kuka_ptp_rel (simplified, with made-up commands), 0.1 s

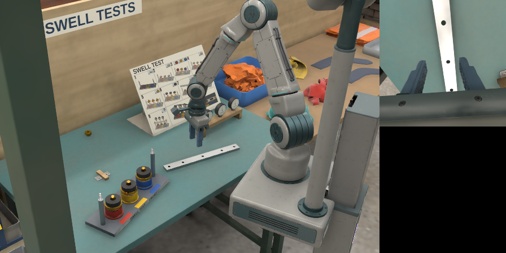R joints 36 30 30 129 -32 28 -35, 435 -68 948, 0 0 -100, 81 -58 0, 50. Torso joints 601. Base. Camera -254 1326 1967, 39 -76 -53, -88 -47 2

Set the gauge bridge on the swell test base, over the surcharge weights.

PTP_REL {A1 -0.79, A2 1.91, A3 -2.66, A4 0.19, A5 -2.39, A6 -2.43, A7 0.30}
